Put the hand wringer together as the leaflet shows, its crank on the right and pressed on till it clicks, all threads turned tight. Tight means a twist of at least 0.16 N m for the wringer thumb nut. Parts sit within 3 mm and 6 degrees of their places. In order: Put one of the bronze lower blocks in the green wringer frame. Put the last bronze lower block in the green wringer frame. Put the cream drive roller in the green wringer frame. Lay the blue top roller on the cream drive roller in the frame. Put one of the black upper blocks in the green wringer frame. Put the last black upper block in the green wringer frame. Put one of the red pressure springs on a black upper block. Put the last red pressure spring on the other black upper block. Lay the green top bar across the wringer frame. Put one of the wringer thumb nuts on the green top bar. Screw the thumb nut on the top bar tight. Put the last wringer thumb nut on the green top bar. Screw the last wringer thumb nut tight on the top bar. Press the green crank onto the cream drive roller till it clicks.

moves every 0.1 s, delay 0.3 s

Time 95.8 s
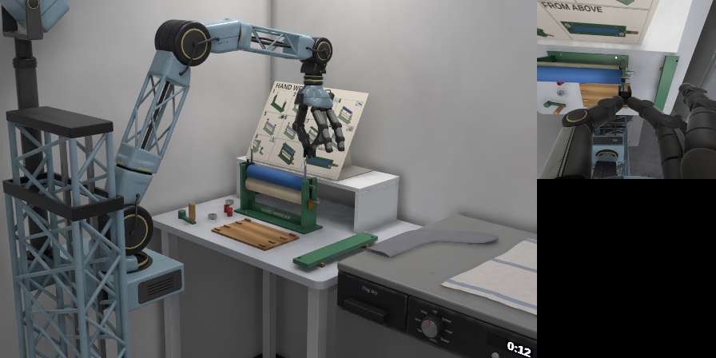C515 R531618789497599490571495430004t500483675i530594676m500511678r470598675e444538724

R499526500m500484492r500499500
R500518500
R500512500
R500508500r500498501
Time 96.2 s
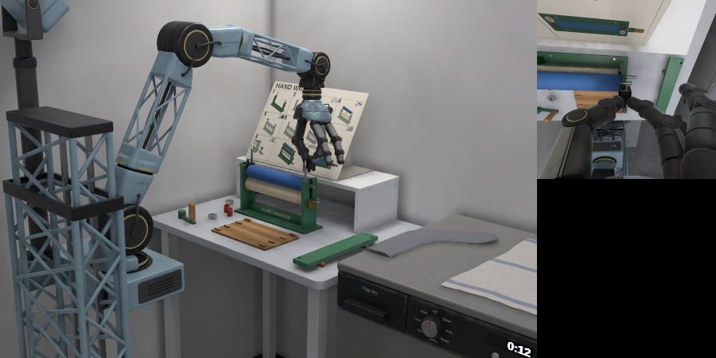C515 R531630790498599487572492431004t500483675i530594676m500511678r470598675e446539726

R500508500
R500511500t500508497m500485493
R500515500
R500517500
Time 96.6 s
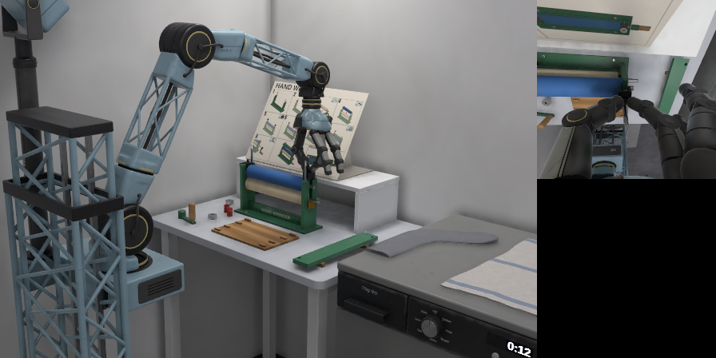C515 R531636790499599487572492431004t500484675i530594676m500511678r470596676e446540727

R500518500i500501500m500485494
Rt500501501i500508497m500490496r500508496
Rt500494503i500519490m500500499r500520488
Rt500490503i500523486m500506500r500521488
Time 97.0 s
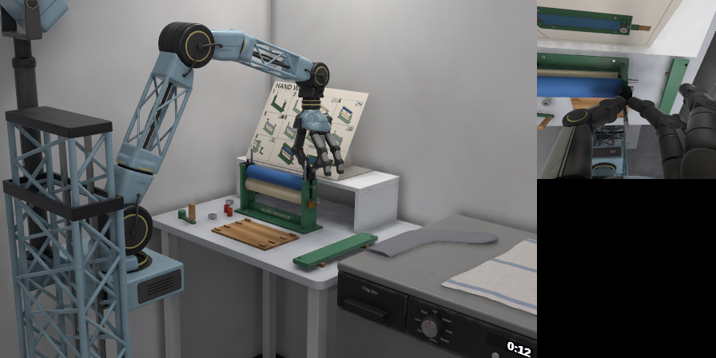C515 R531636790499599488571492430002t500487673i530594676m500512678r470595677e447540727

Rt500488504i500519487m500507500r500516489
Rt500485505i500514489m500507501r500514489
Rt500482507m500506501
Rt500480508i500505496m500504501
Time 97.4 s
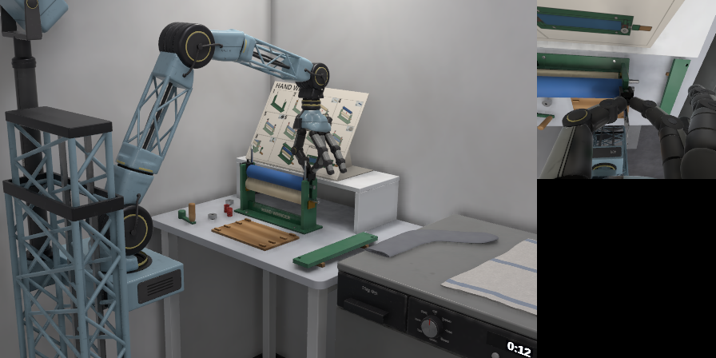C515 R531637790499599488571492430003t500489671i530610668m500515677r470611668e447540727

Rt500478510m500501501
Rt500478510m500499500
Rt500476510m500498500
Rt500475510
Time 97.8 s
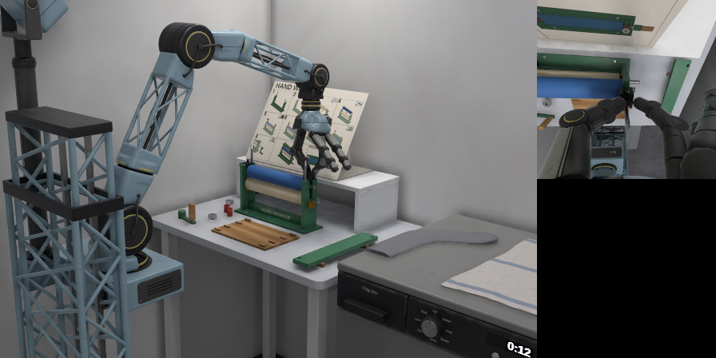C515 R531637790499599488572493431013t500487670i530624657m500522678r470624658e447540727

Rt500476509
Rt500481506
Rt500503499m500499500
Rt500507498
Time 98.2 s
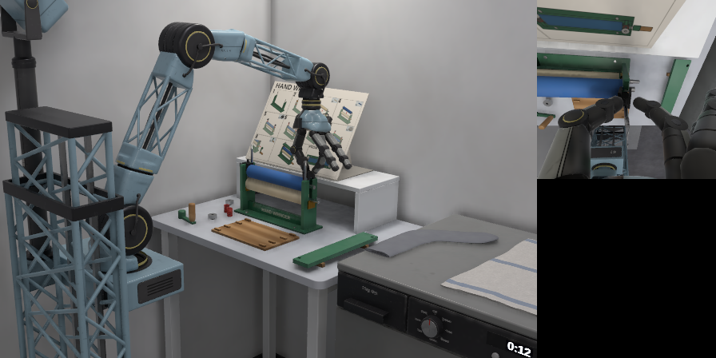C515 R531637790498599489572493431019t500479675i530625657m500521678r470624657e447540727

Rt500509497
Rt500509497
Rt500510497
Rt500509497
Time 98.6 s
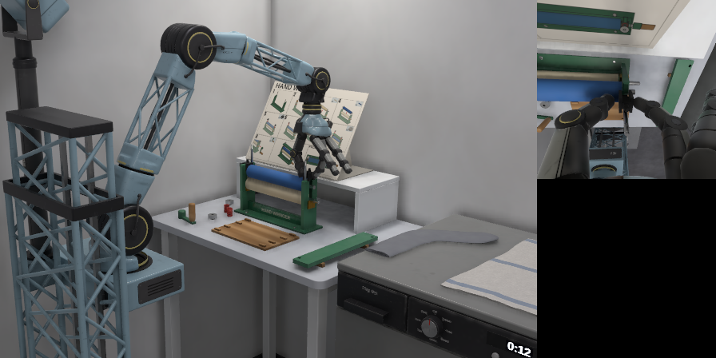C515 R531640790498599488571493430030t500468679i530625657m500521678r470624657e447540728

Rt500507498
Rt500506499
Rt500504499
Rm500498499
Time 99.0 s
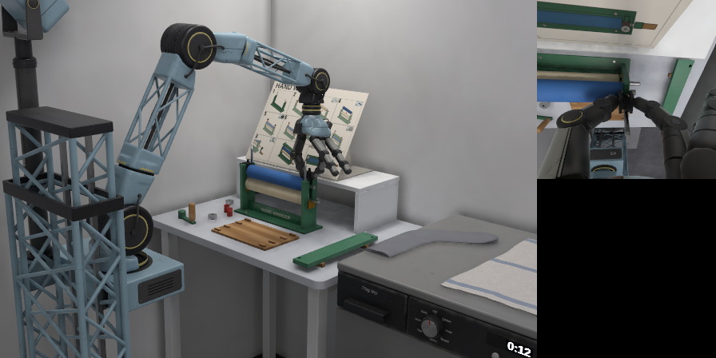C515 R531640790498599487572492431022t500476676i530625657m500521678r470624657e447540728

Rt500503499
Rt500504499i500498501m500492497r500499501
Rt500506498i500494505m500487496r500493506
Rt500509497i500493506m500483494
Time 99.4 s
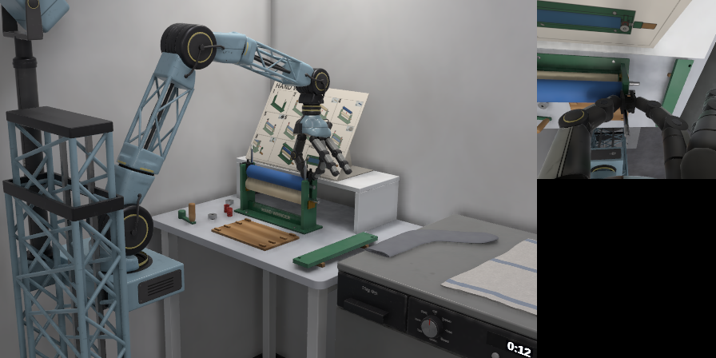C515 R531641790498599487572492431021t500479676i530625657m500523679r470624657e447540728

Ri500492506r500492506
Ri500492506m500485495r500492506
Ri500492506r500492506
Ri500492505m500486495r500492505
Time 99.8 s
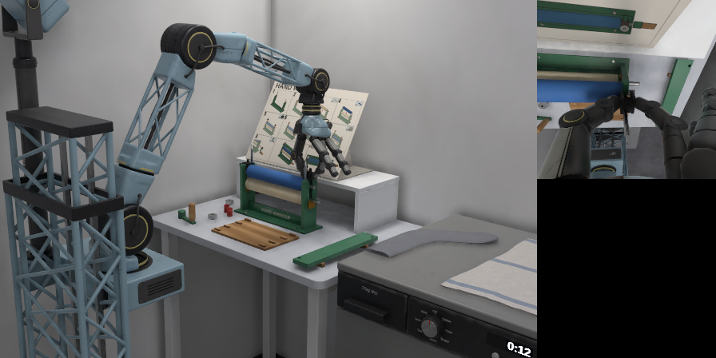C515 R531641790499599487572492431019t500479676i530620661m500521678r470620661e447540728

Ri500492505r500492505
Ri500492505r500492505
R501497500i500492505r500492505
R502490501i500492505r500492505
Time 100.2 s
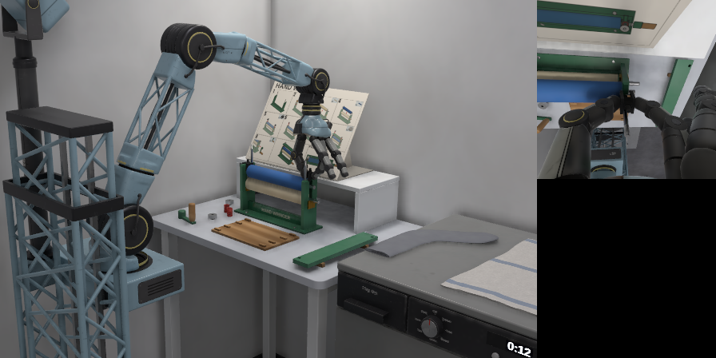C515 R531641790499599487572492431018t500479676i530611668m500521678r470611668e447540728

R502481502i500493504r500494503
R502472503500500499500
R501465502499500499500
R500461499499500499500r500498501
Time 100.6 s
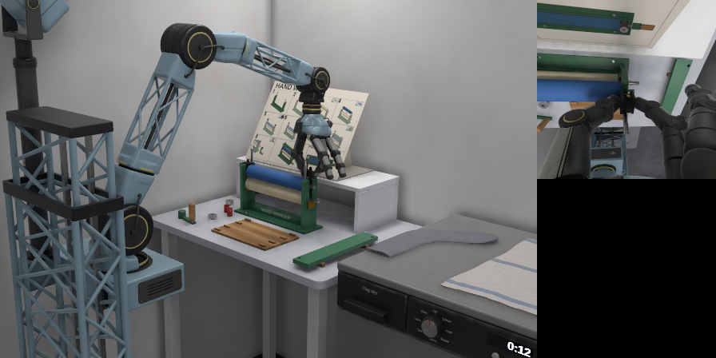C515 R532639790498599487572492431018t500479676i530601673m500521678r470601674e447540728

R500468494499500499500
R499481487498500498500
R498498478
R496513468498500499500
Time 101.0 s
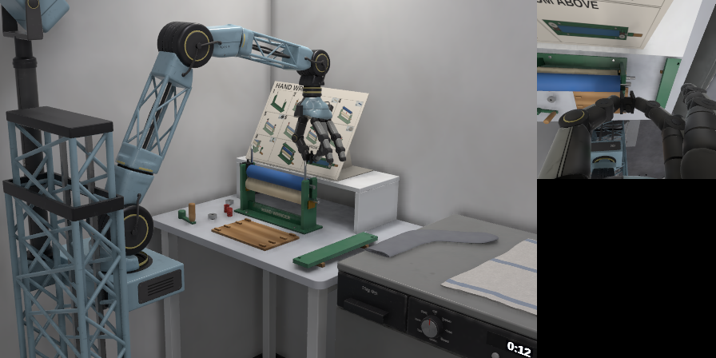C515 R532625791500599486571490431018t500479676i530597676m500521678r470597675e445539727

R496524459498500498500
R495531452498500498500
R495533450498500498500
R496533453498500498500
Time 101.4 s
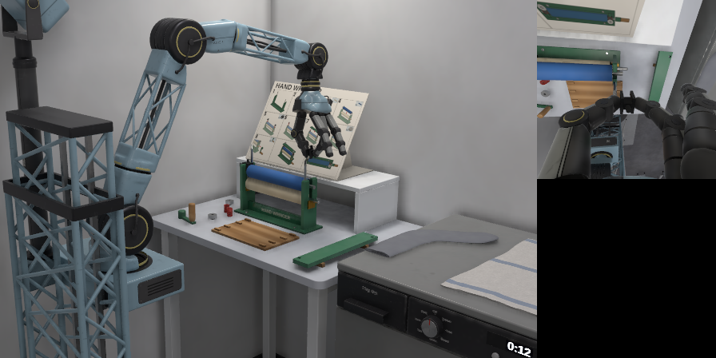C515 R531623782502599484571487431018t500479676i530597676m500521678r470596676e441536722

R498534465
R501537479499500499500
R506544494
R509551505
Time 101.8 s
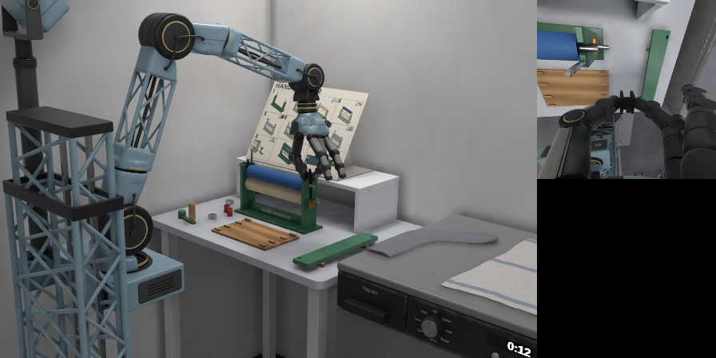C515 R529636762505598482571484431018t500479676i530597676m500521678r470596676e434533714

R511556510
R511557512500500499500e531515520
R509549510
R506538506
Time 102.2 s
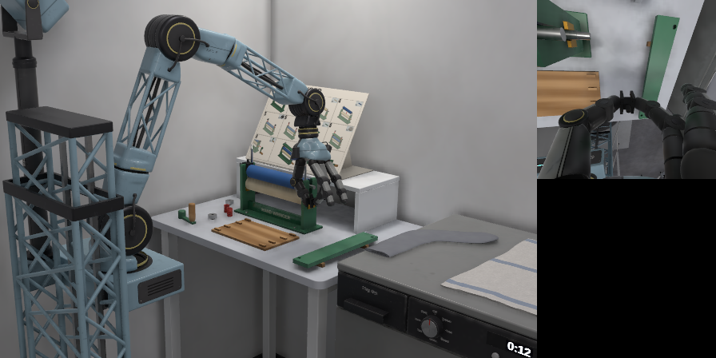C515 R532655757505598481571483431018t500479676i530597676m500521678r470596676e440535718

R502526504
R500518502
R500511500
R500506500m500487496r500499500
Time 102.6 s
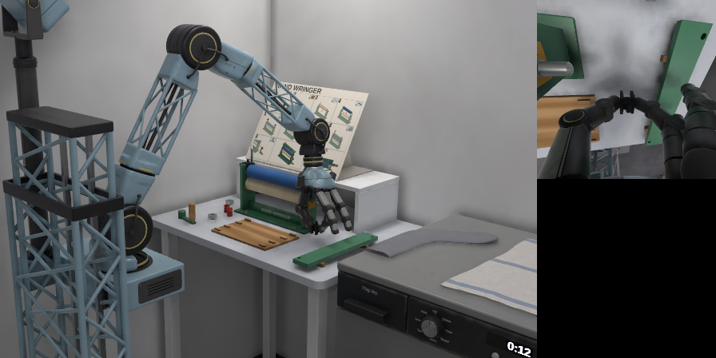C515 R535676761506598480571482431018t500479676i530597676m500521678r470596676e452541725

R500503500t500505498m500494498
Rt500499500m500499500r500501500
Rm500501500r500501500
Rt500499500
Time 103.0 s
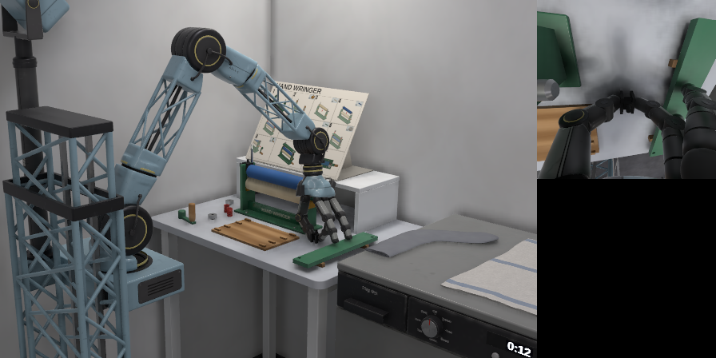C515 R536681761506598481570482431018t500479676i530597676m500521678r470595676e454543727

Rt500499500m500501500
Rt500498500
Rt500493500i500503498m500505499r500503498
Rt500491500i500515491m500506499r500515491
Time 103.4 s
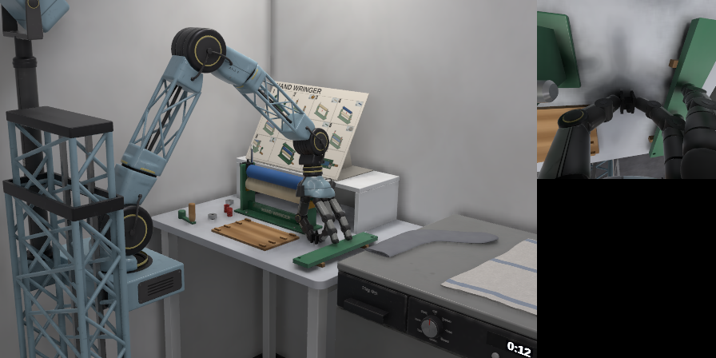C515 R536682761506598481570482431022t500478676i530597676m500523678r470596676e454543727

Rt500490500i500517490m500504499r500517490
R500501500t500491500i500518488m500501500r500516490
Rt500493501i500514489r500515489
Ri500511491r500512491
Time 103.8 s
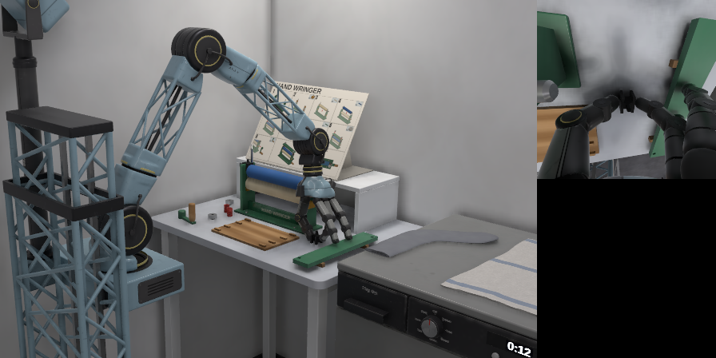C515 R536682761506598481570482431029t500474675i530601674m500526678r470600674e454543727

R500501500r500509493
Rt500496502i500504497
Rr500501499
R500495500
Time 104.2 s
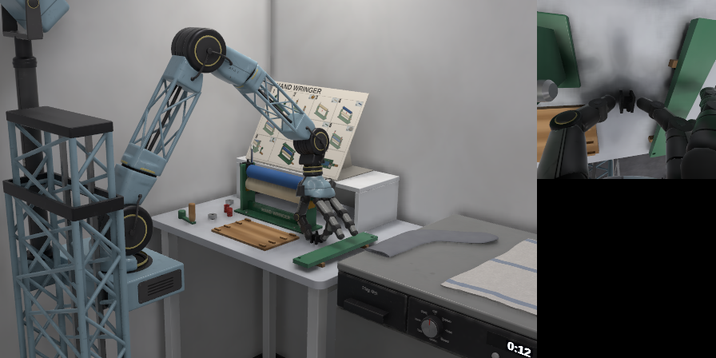C515 R536681761506598481570482431035t500469675i530621660m500528678r470620661e454543727

R500485500t500495501m500501500
R502475501502500502500t500503500m500497500r500502498
R505470502507500505500t500506499m500496500
R510469503513501510500e503497483
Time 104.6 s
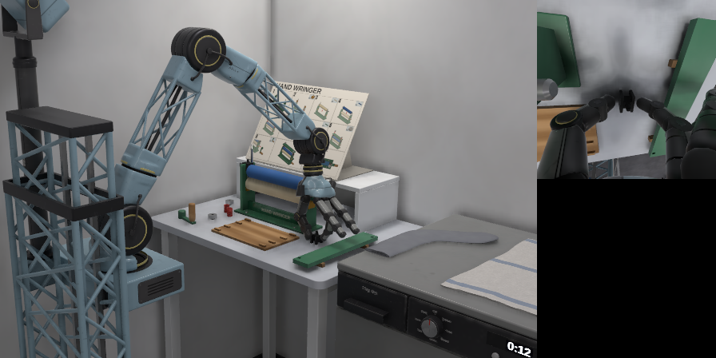C515 R536681761506598481570482431037t500467676i530625657m500527678r470623659e454542727

R514468507518501514500t500506500m500497501e512501484
R517469512521501516500t500505500m500498500e521506484
R516472517522501516500t500502499m500496499r500502498
R513477520520501515500t500501500m500499500
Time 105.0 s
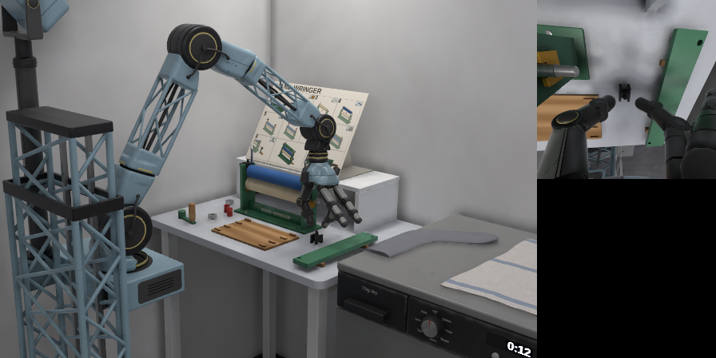C515 R537669762499600490571494430031t500470676i530625657m500524678r470622659e452540722

R509481522517501513500t500502500m500498500
R505487519512501509500t500505499i500498502m500494498r500501499
R500494515507501505500t500501500i500500499m500501500r500504496
R496498511
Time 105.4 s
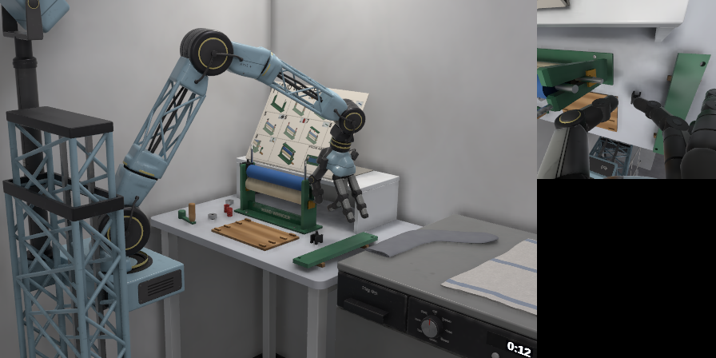C515 R543657770478596519568529432024t500474675i530625657m500521677r470622660e461543716

R497500508
R498500504i500505496
R499500502i500505496
hold
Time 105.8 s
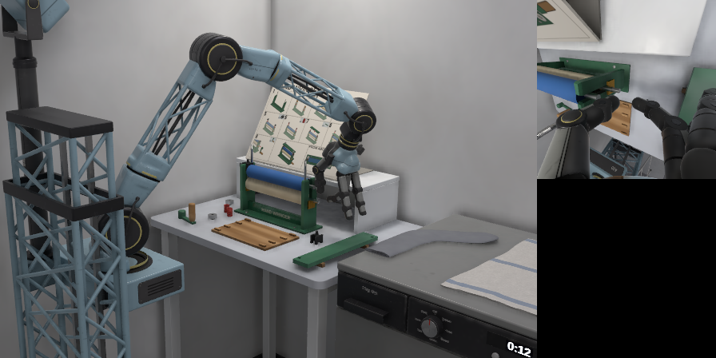C515 R543653777470591530564542436021t500476675i530622660m500521677r470621660e466546715

hold
hold
R499500501
R498499502
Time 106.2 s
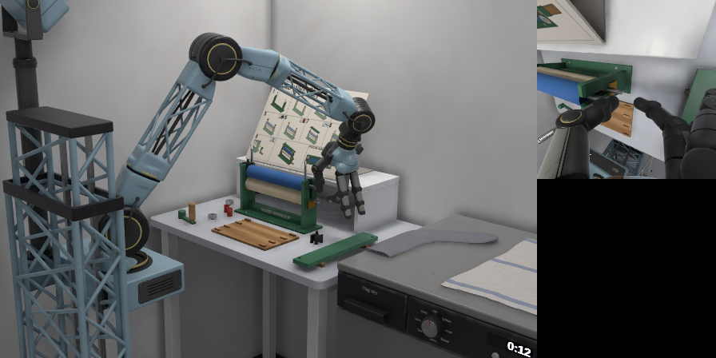C515 R543653778470591530564542436024t500475675i530624658m500522678r470621660e466546715

R498499503
R497499503
R497500504
R497499504
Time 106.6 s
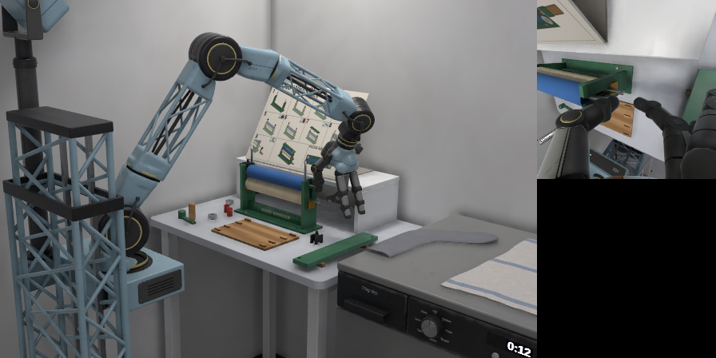C515 R542653778470591530564542436024t500475675i530625657m500522678r470621660e465546716

R497499504
R497499504
R497499503
R497500502t500496502
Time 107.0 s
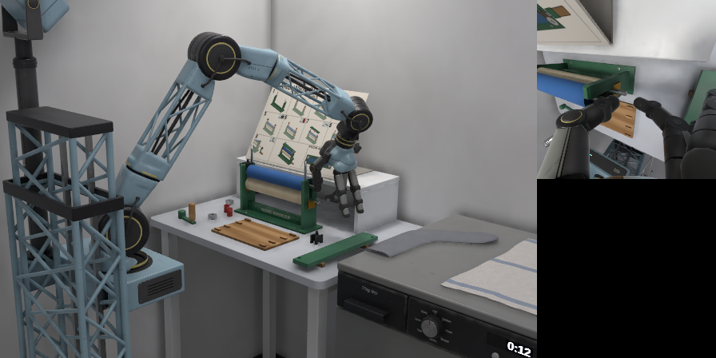C515 R541653780470591530564542436022t500477675i530625657m500522678r470621660e465545716

Rt500494502
R498500502
Rt500492503
Rt500491503
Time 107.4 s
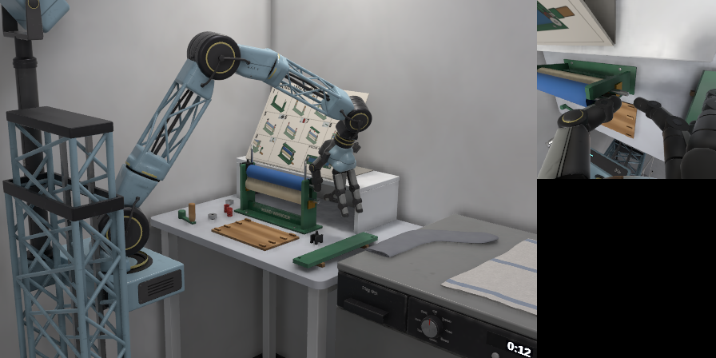C515 R541653780471591530564542436019t500480674i530625657m500522678r470621660e464545716

Rt500491503
Rt500491502
R498500502500499501500t500490502
R497500503501499502500t500491502
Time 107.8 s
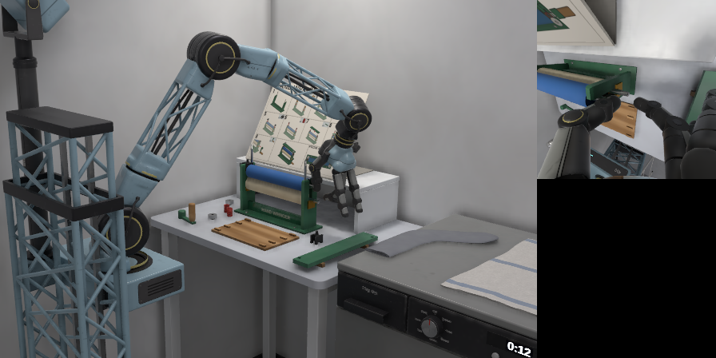C515 R541653780470591530564542436021t500478675i530625657m500522678r470621660e464545716

R497501503503500502500t500492502
R496501503503500502500
R496500504502500502500t500492502
hold
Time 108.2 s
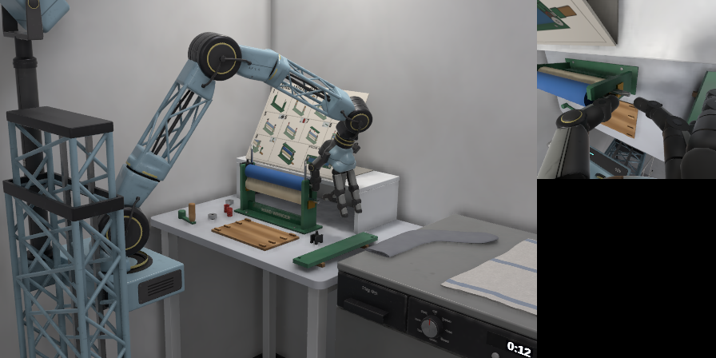C515 R540653781469590531564544437024t500475676i530625657m500522678r470621660e465546716

R497500503
Rt500490502
hold
Rt500489502
hold
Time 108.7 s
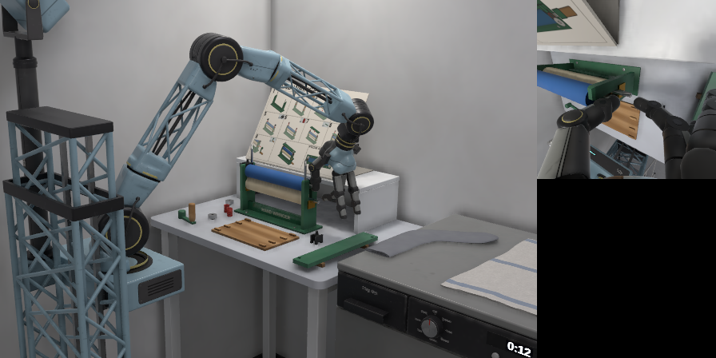C515 R540653781467588533563547438022t500477675i530625657m500522678r470621660e466546716

R500500499
R505500491t500488503
R509502483499500499500
R508507477495500496500t500494501
R500515475490500490500t500505499
R489524476484501484500t500508498
R484528476481501481500t500508498
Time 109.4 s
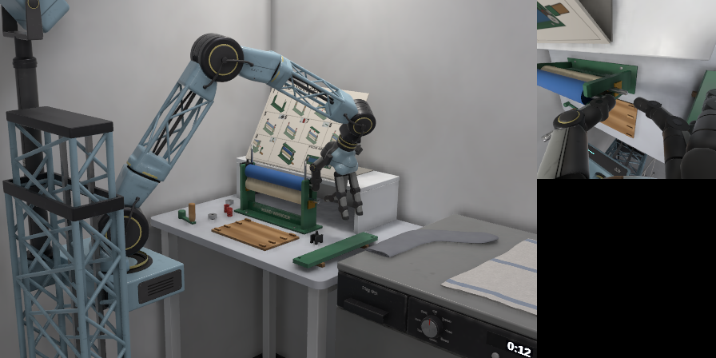C515 R542653778467589533563546437031t500468678i530625657m500522678r470621660e467546715

R485527480482500482500
R488522484485500485500
R491515489489500489500
R495509493493500493500t500501500
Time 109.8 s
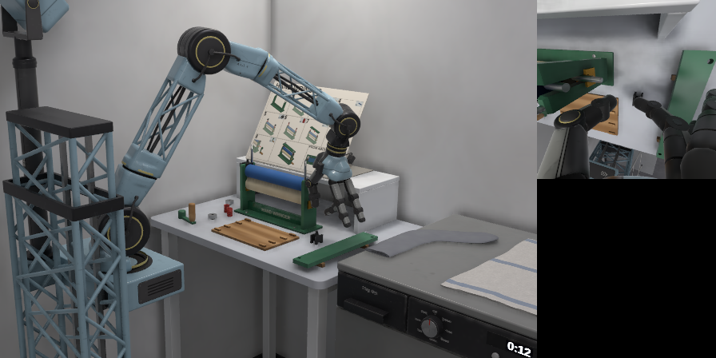C515 R540663767485598515568521430027t500472676i530625657m500522678r470621660e456541716

R497505496496500496500
R498503498497500497500
R499501499
hold
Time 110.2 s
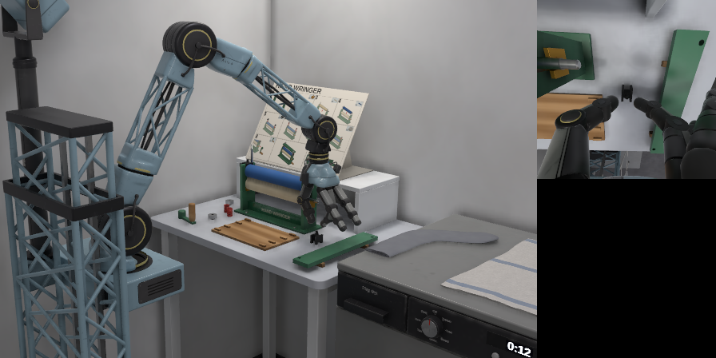C515 R536670762501600499570498429025t500475676i530625657m500522678r470621660e449538719

hold
hold
R500507500
R500513499500501500500
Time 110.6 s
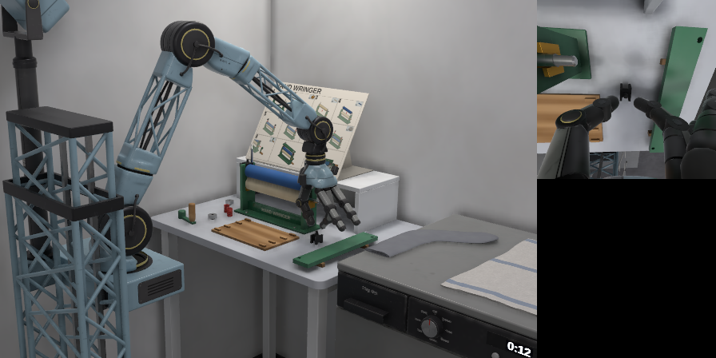C515 R536671761504600496570495429024t500475676i530625657m500522678r470621660e447538720

R500514499
R499510500t500501500m500499500r500503497
R499507500t500505500m500496500
R500505500
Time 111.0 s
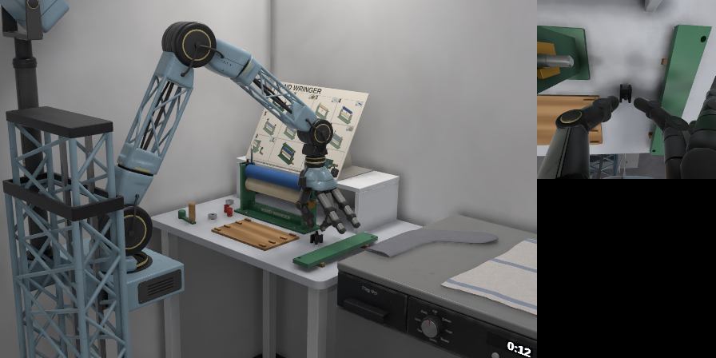C515 R536674761504600496569495428024t500475676i530625657m500522678r470621660e449539721

Rt500505500m500496500r500504496
Rt500505500m500496500
R500500500t500505500m500496500
Rt500505500m500496500
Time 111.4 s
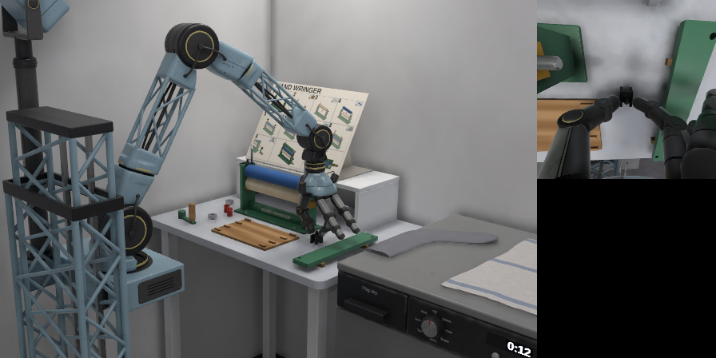C515 R536677761504600496569495428019t500478676i530625657m500520678r470620661e450540722

Rt500505500m500496500
Rt500499500m500495500
Rm500495500
Rm500494500
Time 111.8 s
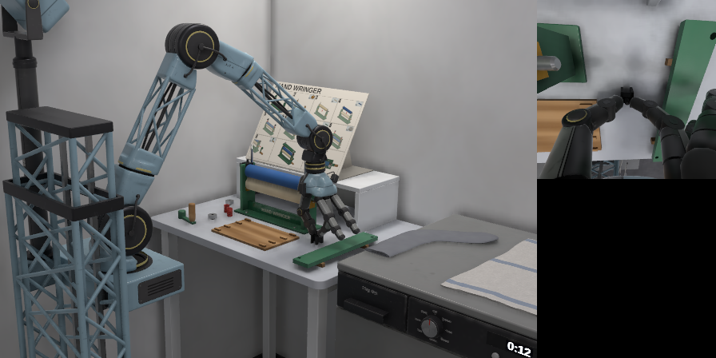C515 R536677761504600496569495428010t500483676i530625657m500516678r470620661e450540722

Rt500502499m500498499
Rt500506498i500498502m500494497r500503497
Rt500510497i500494505m500489495r500499500
Rt500511496i500493506m500486494r500495504
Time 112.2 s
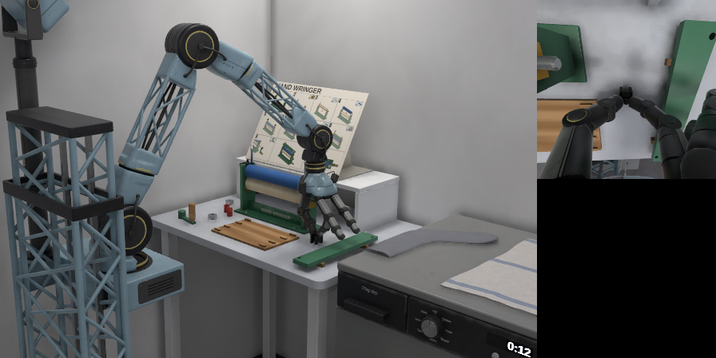C515 R536677761504600496569495428007t500482676i530625657m500513678r470620661e450540722

R500494500i500492506r500494505
R500483500i500492506r500495503
R500467500t500508497i500492506m500485493r500497502
R500452500i500492505r500497502
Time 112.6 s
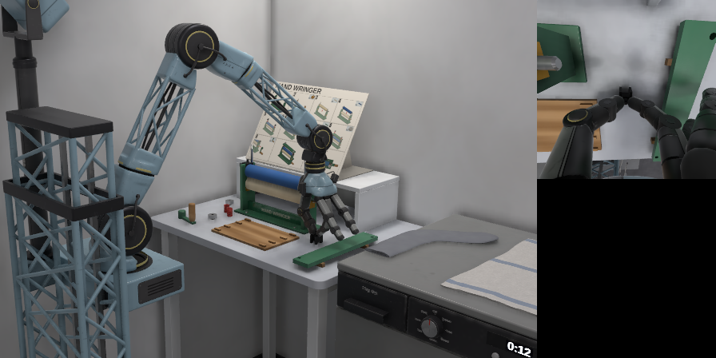C515 R536677761504600496569495428005t500484675i530620661m500512678r470615665e450540722

R499442503i500492505r500493504
R498439509500499501500i500492505r500495503
R496443514i500492505m500485493r500496502
R495450516i500492505r500496502
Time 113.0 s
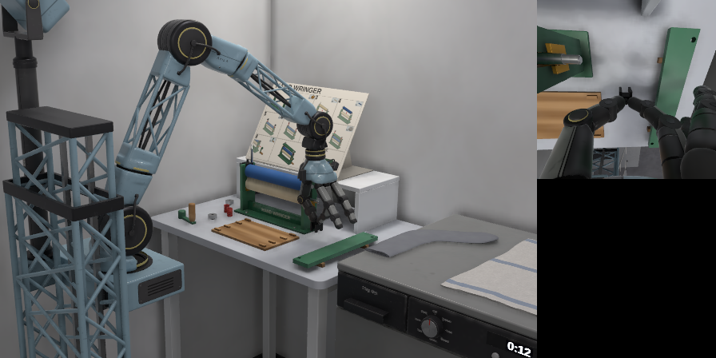C515 R536664761504600497569495428003t500486675i530611668m500512678r470610669e444537718

R496462514
R498476511r500495502
R498481510
R496477512t500508497r500496502
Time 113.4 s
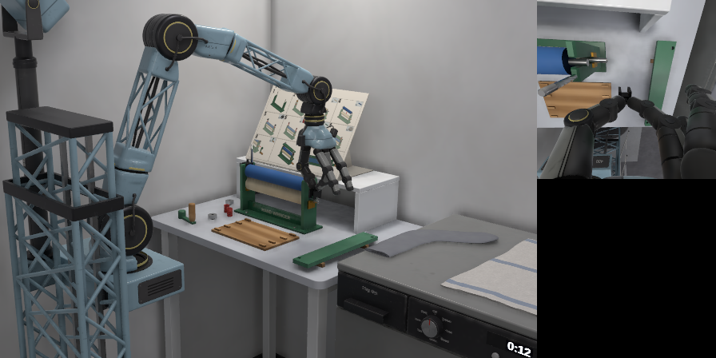C515 R534640765504600497570495429002t500486675i530602673m500511678r470604672e436533714

R495470518500499500500m500486494r500495502
R495465526
R496469532
R497481533
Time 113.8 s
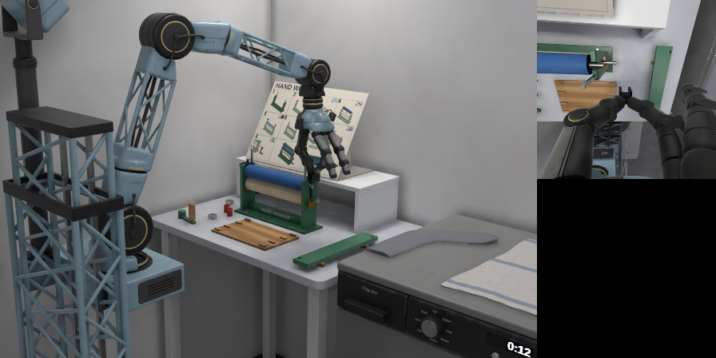C515 R533630770504600496570495429002t500485675i530599675m500511677r470599675e435533714

R499493529
R500499522
R500500514
R500501508
